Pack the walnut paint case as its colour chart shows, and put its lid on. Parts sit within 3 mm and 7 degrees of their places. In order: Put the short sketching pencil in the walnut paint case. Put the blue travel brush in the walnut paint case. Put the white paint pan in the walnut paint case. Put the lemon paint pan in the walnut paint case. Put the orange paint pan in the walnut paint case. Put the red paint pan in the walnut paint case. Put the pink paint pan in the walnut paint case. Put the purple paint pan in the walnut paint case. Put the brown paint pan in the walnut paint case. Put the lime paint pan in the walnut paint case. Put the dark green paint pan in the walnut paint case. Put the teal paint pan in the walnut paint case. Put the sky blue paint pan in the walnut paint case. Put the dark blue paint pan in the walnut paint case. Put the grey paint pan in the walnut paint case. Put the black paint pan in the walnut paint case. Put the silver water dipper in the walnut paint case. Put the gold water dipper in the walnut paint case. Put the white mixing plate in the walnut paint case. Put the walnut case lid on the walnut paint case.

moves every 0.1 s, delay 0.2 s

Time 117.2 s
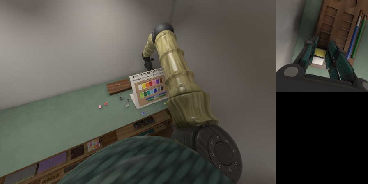C548 R538670493531594513540500408029e532541391 E467548

hold
hold
R499498499
R499493499
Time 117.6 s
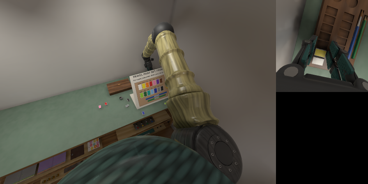C548 R538670493531594513540500408035e532542391 E467548

R498488498500500500509
R490486488500500501500
R479488476499499502500e499473491
R469490466498496505500e501469490
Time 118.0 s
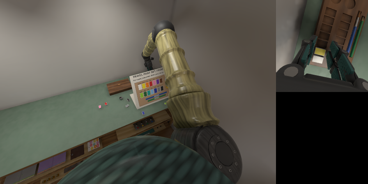C548 R536666491531594513540500408044e531537389 E467548

R465494460496495507500e503470489
R463498458495495509500e507474490
R462499457495494510500e511477491
R462500457494494510500e514482493
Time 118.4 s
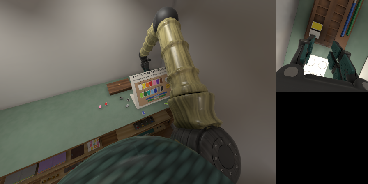C548 R522664475521597511546500411044e532524385 E467548

R462500457494494510500e515486495
R462502457494494509500e513489496
R463505459494494508500e509493497
R468508464495496506500e503498499
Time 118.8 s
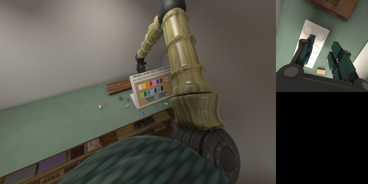C548 R506664457507600505553501416044e537517382 E467548

R474510471497498504500
R482512481498499503500
R491512489
R497508495
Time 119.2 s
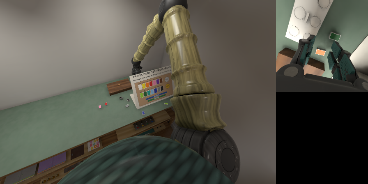C548 R495668445501600501557500418044e535516382 E467548

hold
hold
hold
R500507500500499500500
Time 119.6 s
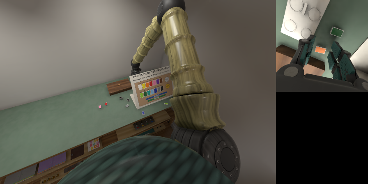C548 R494671443500600500557500418044e535517382 E467548

R500514500
R500512500
R500505500
hold
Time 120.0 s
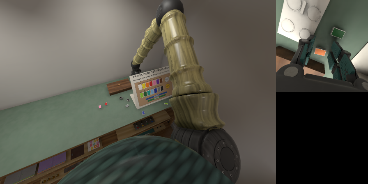C548 R494675443500600500558500418044e534520383 E467548

hold
R499500500500500500479
hold
hold
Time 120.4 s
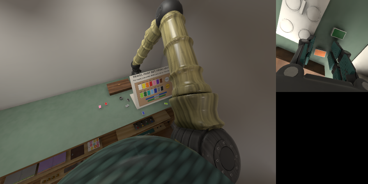C548 R494675443500600500558500418042e534521384 E467548

hold
hold
R500499499500500500492
hold
hold
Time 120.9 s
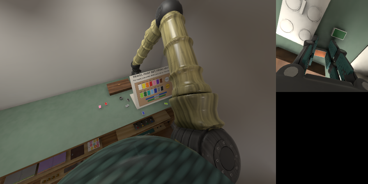C548 R494675443500600500558500418029e534521384 E467548

hold
R500495500
R501489502
R509481509500501500500
R519477519500502500500e521493498
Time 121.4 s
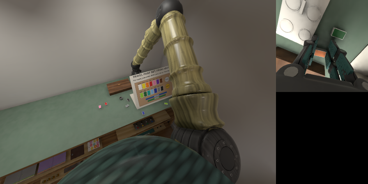C548 R494674443500600500558500418029e534519383 E467548

R530480531500503500500e529501501
R539488539500505500500e530511505
R542495543500506500500e528518508
R543498544500506499500e524522509
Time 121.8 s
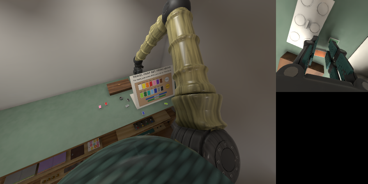C548 R504665454500600500555500416029e545520384 E467548

R543499543501506499500
R543500544501506500500
R542500544501505500500
R541502543501505500500e514533509
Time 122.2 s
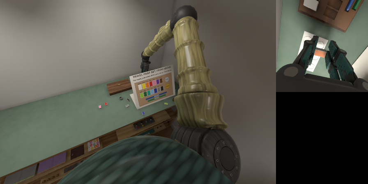C548 R523664472500600499547499412029e555530387 E467548

R538503539501504499500e511534509
R533504533501503499500
R522505524
R514506515501501500500
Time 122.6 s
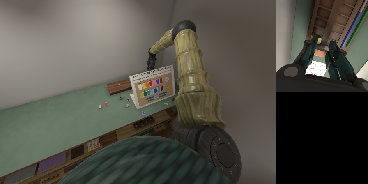C548 R540666490500600499541499409029e559545391 E467548

R505504506
hold
hold
hold
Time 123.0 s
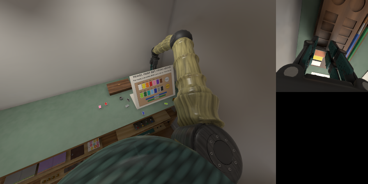C548 R545668496500600500540500408029e560551392 E467548

R498502499
R498505499
R498505500
R499503500
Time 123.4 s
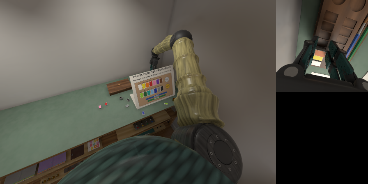C548 R545669496500600500540500408029e559551393 E467548

R499503499
R500503499
R500502499
R500502499
